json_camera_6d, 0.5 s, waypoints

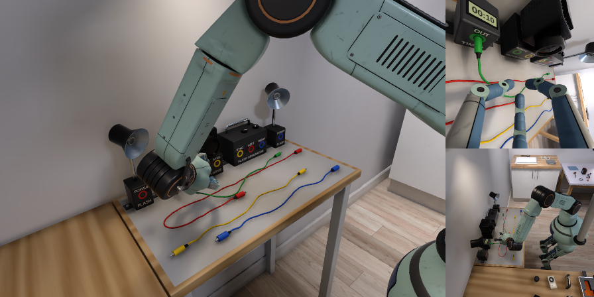R -48 74 742, 25 11 96, 88 -44 -18, 23, tips 0 -19 147, 17 10 147, -17 10 147. Base. Camera 494, -6 -89 -46
{"arm": {"position": [-0.048, 0.074, 0.742], "rotation": [-0.408, -0.889, 0.208, 0.879, -0.444, -0.175], "gripper": 0.023, "thumb": [0.000, -0.019, 0.147], "index": [0.017, 0.010, 0.147], "middle": [-0.017, 0.010, 0.147]}, "base": [0.000, 0.000, 0.000]}

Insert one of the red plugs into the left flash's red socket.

{"arm": {"position": [-0.014, 0.080, 0.742], "rotation": [0.025, -0.941, 0.338, 0.783, -0.192, -0.591], "gripper": 0.023, "thumb": [0.000, -0.019, 0.147], "index": [0.017, 0.010, 0.147], "middle": [-0.017, 0.010, 0.147]}, "base": [0.000, 0.000, -0.001]}
